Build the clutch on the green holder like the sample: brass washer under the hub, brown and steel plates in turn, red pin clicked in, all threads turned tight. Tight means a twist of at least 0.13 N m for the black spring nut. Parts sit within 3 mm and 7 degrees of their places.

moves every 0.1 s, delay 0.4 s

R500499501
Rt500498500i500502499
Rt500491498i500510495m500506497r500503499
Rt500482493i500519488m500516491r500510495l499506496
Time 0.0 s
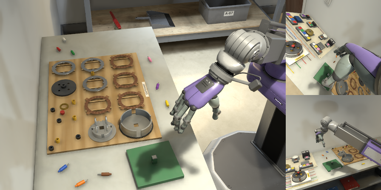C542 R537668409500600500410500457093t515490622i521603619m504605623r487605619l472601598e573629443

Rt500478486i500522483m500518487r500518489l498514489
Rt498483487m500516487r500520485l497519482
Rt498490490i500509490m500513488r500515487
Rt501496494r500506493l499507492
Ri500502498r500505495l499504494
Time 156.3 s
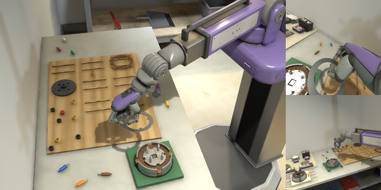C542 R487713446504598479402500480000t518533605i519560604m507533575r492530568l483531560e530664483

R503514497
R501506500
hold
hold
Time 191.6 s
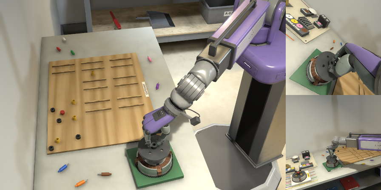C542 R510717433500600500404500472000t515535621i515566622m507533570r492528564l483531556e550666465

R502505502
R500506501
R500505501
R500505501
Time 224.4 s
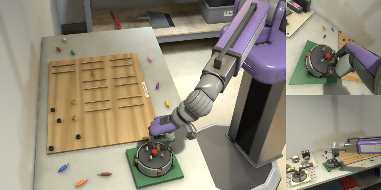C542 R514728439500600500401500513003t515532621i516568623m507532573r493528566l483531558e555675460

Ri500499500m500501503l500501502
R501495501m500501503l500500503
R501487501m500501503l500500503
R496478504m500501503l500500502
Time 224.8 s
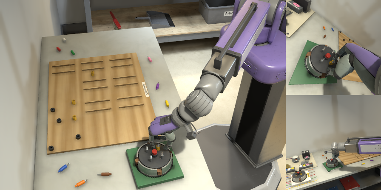C542 R514728439500600500401500513010t515527622i515569623m506534582r492531577l482532567e555675460

R486471509
R473471518
R458478526
R448488533500499500500
R443495536
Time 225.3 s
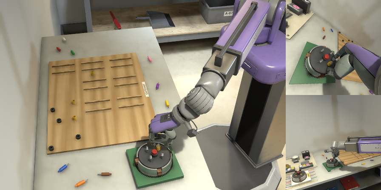C542 R514724439500600500401500513011t515526622i515569623m506536585r491531578l482532570e555671461

R441498537500499501500
R441499537500499501500
R441499537500499501500
R442499537500499500500
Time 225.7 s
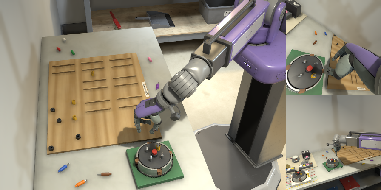C542 R500715448500600500401500513011t515526622i515569623m507536586r491531578l482532570e543664468

R442500537500498501500
R442500537
R442502537500499501500
R442506536
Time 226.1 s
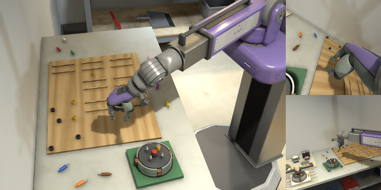C542 R480715460500600500401500511011t515526622i515569623m507536586r491531578l482532570e523664479

R446513534500499501500
R456525528
R469532521
R483533511
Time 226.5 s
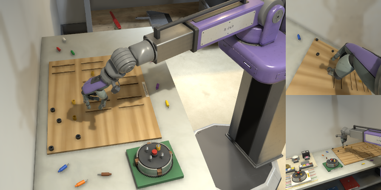C542 R454715476500600500400500509011t515526622i515569623m507536586r491531578l482532570e503664490

R493526505
R499515502500500500500
R501505501
hold
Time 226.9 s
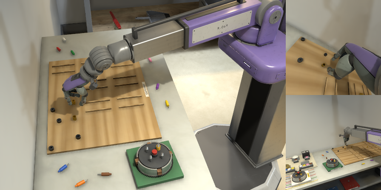C542 R436724487500600500400500508011t515526622i515569623m507536586r491531578l482532570e487671499

hold
hold
hold
hold
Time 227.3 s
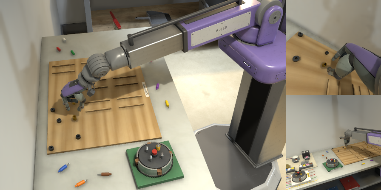C542 R434731488500600500400500508011t515526622i515569623m507536586r491531578l482532570e485678500

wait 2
R500508496
R500517493500499500500
R500522494
R500518498
R501510500
hold
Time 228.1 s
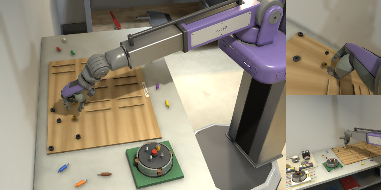C542 R434732488500600500400500508011t515526622i515569623m507536586r491531578l482532570e485678500

hold
R500499501
hold
Rt500503500i500497500
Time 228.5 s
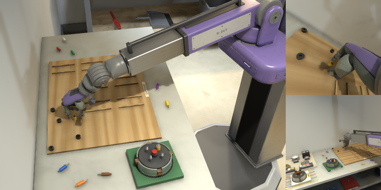C542 R434739486500600500400500507011t515526622i515569623m507536586r491531578l482532570e484685498

Rt500504501i500496500
Rt500504500i500495499
Rt500504500i501496499
Rt500505500
Ri500502500
Rt500504500i499503501
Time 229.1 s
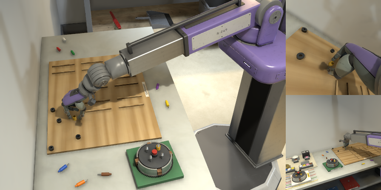C542 R434740486500600500400500507008t515528622i515567623m507536586r491531578l482532570e484685498

Rt500504500i499503501
Rt500504500
Rt500504500i500497500
Rt500505500i501495500
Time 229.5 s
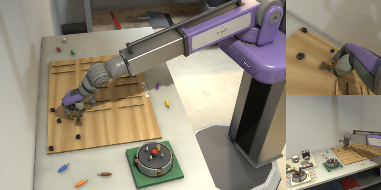C542 R434740486500600500400500507002t515533622i516563622m507536586r491531578l482532570e484685498

hold
Rt500503499i500498500
Rt501508496i501494499m500499497r500499497l501500498
Rt501510495i501492498m500498496r500499496l501499496
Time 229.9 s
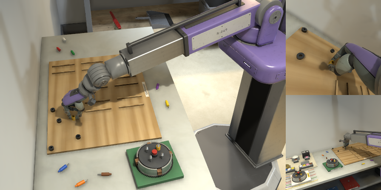C542 R434740486500600500400500507000t515538622i515566623m507536586r491531578l482532570e484685498

Rm500498496r500499496l502499496
Ri501491498m500498496r500499496l502499496
Rt501509497m500498496r500499496l501500496
Rm500498496r500499496l501499496
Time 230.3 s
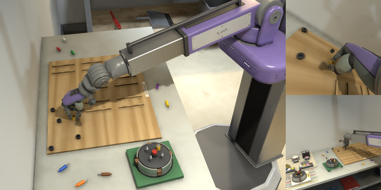C542 R434740486500600500400500507000t515538622i516564622m507536586r492531578l482532570e484685498

Rm500499496r500499496l501499496
Rm500499496r500499496l501500496
R501498501m500499496r500499496
R501496501m500499496r500499496
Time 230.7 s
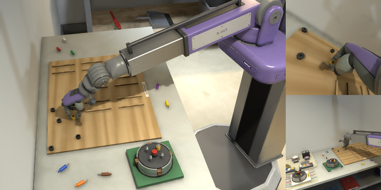C542 R434740486500600500400500507000t515539621i516563622m506534582r492530573l484531564e484685498

R501493501m500499496r500500496l500500498
R500487501m501499496
R501480500m501499496r500500497
R503468499m500499496r500500497
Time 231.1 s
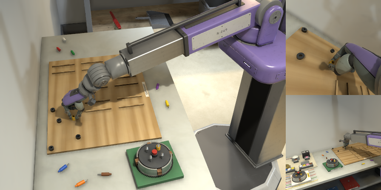C542 R434740486500600500400500507000t515539622i516563622m506533578r492528569l484531559e484685498

R507457496
R517449488500501500500m500500497r500501498
R529449478
R542461467500501500500
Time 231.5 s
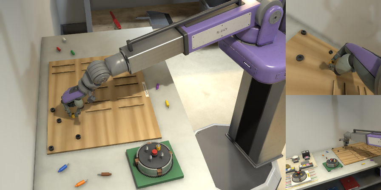C542 R434735486500600500400500507000t515539622i516563622m507532574r492528566l484531557e484681498

R550477461500501500500
R554490457500501500500
R555496456500501500500
R556499456500502500500
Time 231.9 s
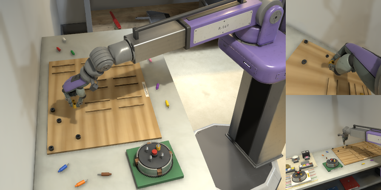C542 R440717481500600500400500508000t515539622i516563622m507532570r492529565l484531556e490666494

R556500457
R556500456499501499500
R555500457499501499500
R555500456
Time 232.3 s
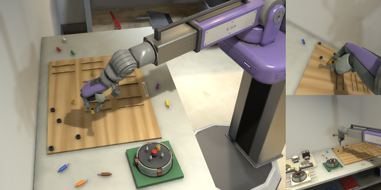C542 R460711465499600500400499509000t515539622i516563622m507532570r492529565l484531556e508661481

R555500457500501500500
R552504460
R546508464500501499500
R532514475
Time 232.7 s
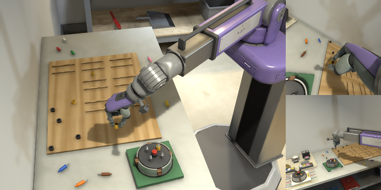C542 R482712447499600500401499512000t515539622i516563622m507532570r492529565l484531556e527661466

R519517485
R508513495
R503506498
hold
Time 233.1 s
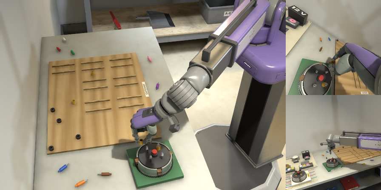C542 R502713431499600500401499513000t515539622i516563622m507532570r492529565l484531556e544663452

R500500501
hold
hold
hold
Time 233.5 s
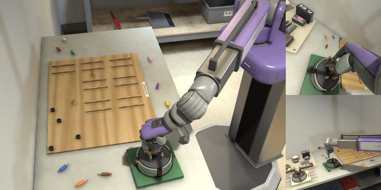C542 R507718426500600500401499513000t515539622i516563622m507532570r492529565l484531556e548667448

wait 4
R501500501
R502502501
R503504500
R502505501
R501505501
R500505501
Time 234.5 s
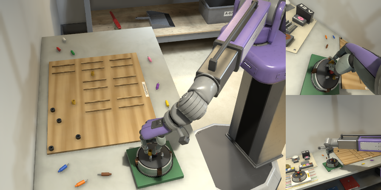C542 R507719426500600500401500513000t515539622i516563622m507532570r492529565l484531556e548667448

R500506501
R500506501
R500505501
R500505501
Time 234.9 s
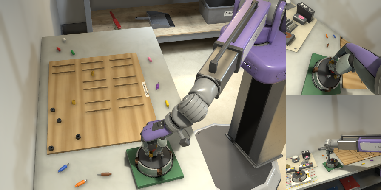C542 R508721426500600500401500513000t515539622i516563622m507532570r492529565l484531556e549669448

R500505501
R500505501
R500505501
R501506501
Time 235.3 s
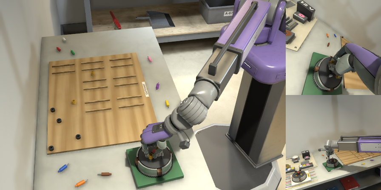C542 R508724426500600500401500513000t515539622i516563622m507532570r492529565l484531556e548671448

R501506501
R500505501
R500503501
hold
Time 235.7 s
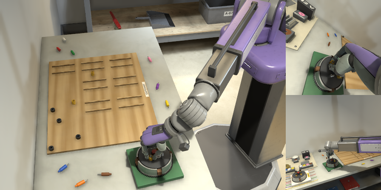C542 R508726426500600500401500513000t515539622i516563622m507532570r492529565l484531556e548673448

R500499501
hold
hold
hold
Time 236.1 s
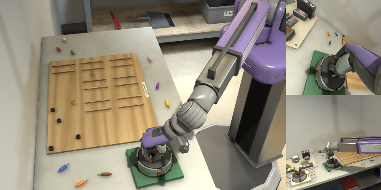C542 R508728426500600500401500513000t515540622i516563622m507532570r492529565l484531556e548675448

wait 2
Rt502507497
Rt501503499i500496499r500500499
Rt499500500i500501500r500500501
Rt500499500r499500500
Ri500501500r500500499
Rt500499500i500501500r500500499
Rt500498500i500502500
Rt500494500i500506500m500500503r500500502l500500502
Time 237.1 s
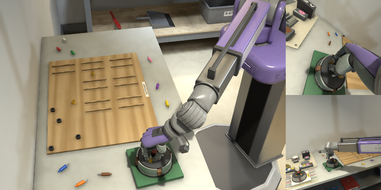C542 R508728426500600500401500513000t515539622i516564622m507532570r492529565l484531556e548675448

Rt501490500i500506500r500500505l499500506
Rt501491500m499502510r499502509l499501510
Rm499501507l499501507
Rt500497500m500501508r499502506
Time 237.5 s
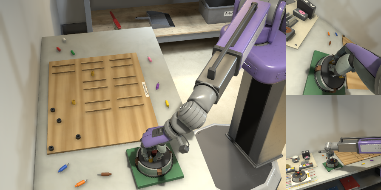C542 R508728426500600500401500513000t514537622i516566622m507532570r492529565l484531556e548675448

Ri500499500m500501506l500501502
Ri500498500m500501505r500501503l500501505
Ri500497500l500501505
R500492501m500501503
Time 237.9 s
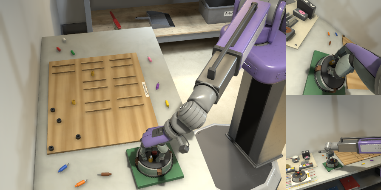C542 R508728426500600500401500513009t515528622i516572622m507533576r492529572l483531564e548675448

R500482501
R493473509m500501502
R484469519m500502501
R470474534
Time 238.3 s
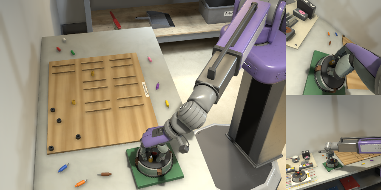C542 R508728426500600500401500513011t515526622i516570622m507534584r491531578l482532569e548675448

R460483545500499500500
R453492552
R452497553500499501500
R451499553500499501500
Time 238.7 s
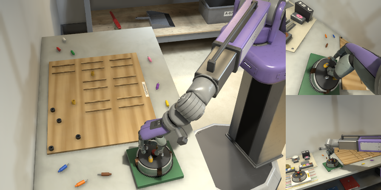C542 R505719429500600500401500513011t515526622i516569622m507535586r492532578l482532570e546668451

R452499554
R451499554500499500500
R452499554500499501500
R451499554500499501500
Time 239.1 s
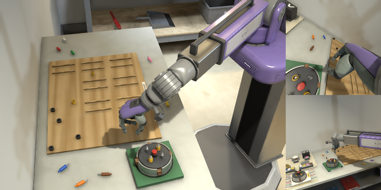C542 R488715447500600500401500512012t515526622i516569622m507536586r492532578l482532570e533664467

R452499554500499501500
R452499554
R452500554500499501500
R452502553
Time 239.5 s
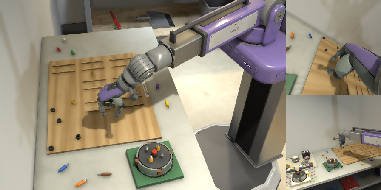C542 R469715468500600500401500510012t515526622i516569622m507537586r492532578l482532570e517664484

R452506552500499500500
R457516547
R465528539
R478533526501500501500
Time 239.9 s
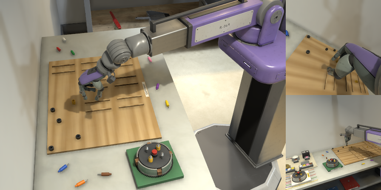C542 R450715489500600499400500509012t515526622i516569622m507537586r492532578l482532570e500664502

R490532513
R498522504
R500511501
hold
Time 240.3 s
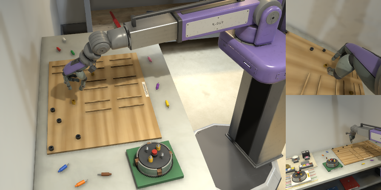C542 R433721507501600499400501508012t515526622i516569622m507537586r492532578l482532570e484669517

R501500500
hold
hold
hold
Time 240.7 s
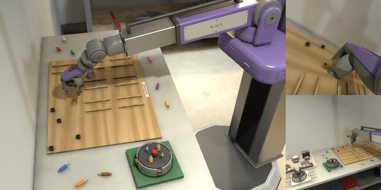C542 R430731511500600500400500508012t515526622i516569622m507537586r492532578l482532570e482677520

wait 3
R500508497
R500517493499499500500
R500521493
R501517497
R501511500
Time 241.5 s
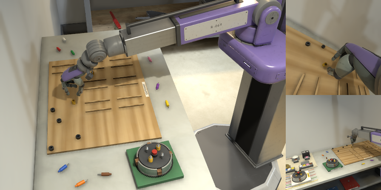C542 R430731511500600500400500508012t515526622i516569622m507537586r492532578l482532570e482678519

hold
hold
hold
Rt500503500i499502500
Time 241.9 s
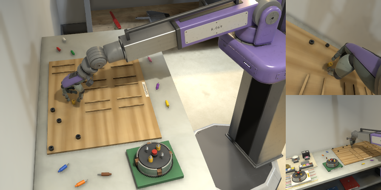C542 R430738508500600499400500507012t515526622i516569622m507537586r492532578l482532570e481684518

Rt500505500i499500500
hold
Rt500504500
Rt500504500
Rt500504500i500499500
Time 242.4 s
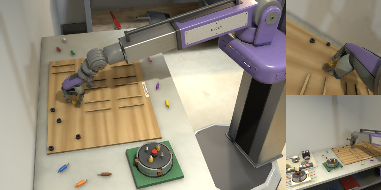C542 R430740508500600499400500507011t515528622i515570622m507537586r492532578l482532570e481685518

Rt500504500
Rt500503500
Rt500503500
Rt500503500i500499500
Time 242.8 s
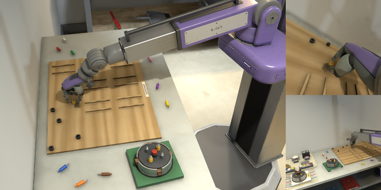C542 R430740508500600499400500507005t515533622i515569622m507537586r492532578l482532570e481685518

Rt500503500
Rt499503500
Rt499504500i500499500
hold
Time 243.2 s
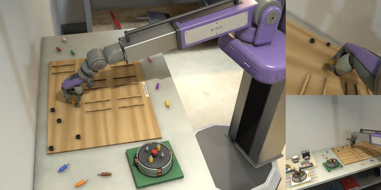C542 R430740508500600499400500507001t515537622i515568622m507537586r492532578l482532570e481685518

Rt500504500i500499500
Rt500504499
Ri500498500
Rt500504499
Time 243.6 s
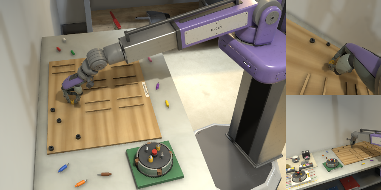C542 R430740508500600499400500507000t515539622i515567623m507537587r492532578l482532570e481685518

Rt500505498
Rt501509496i501494499m500498496r500499496l501499497
Rt501510496
Rt500511496i501492499m500498496r500499496l502499496
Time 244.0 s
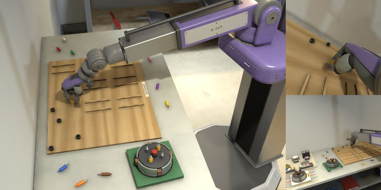C542 R430739508500600499400500507000t515540623i515567623m507537587r492532578l482532570e481685518

Rm500498496r500499496l502500496
Rt501510497m500498496r500499496l502500496
Rt501511496m500498496r500499496l501499496
Rm500498496r500499496l500499496
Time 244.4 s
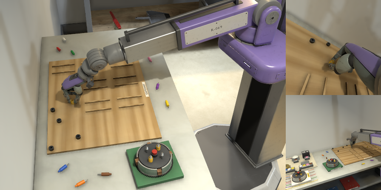C542 R430740508500600499400500507000t515541622i515566623m507537585r492531575l482531567e481685518

R500496501
R500493501m500499496r500499496l500500497
R501488501m500499496r500499496
R502482500
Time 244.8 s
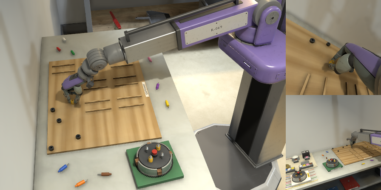C542 R430740508500600499400500507000t515541622i515565623m506536582r492530571l484531562e481685518

R503470499500498500500m500499496r500500496l500501499
R505459496500496500500
R513451488500493500500m500499496
R523450478500491501500m501499496r500500497
